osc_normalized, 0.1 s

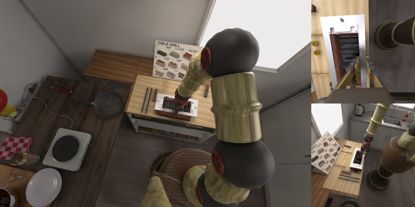R 411 208 132, 3 1 -100, -98 -17 -3, 21. Base. Camera 33 216 1045, 38 14 -91, 36 -93 0

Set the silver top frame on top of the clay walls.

[0.002, -0.001, -0.040, 0.000, 0.000, 0.000, 0.99, 0.000, 0.000, 0.000]
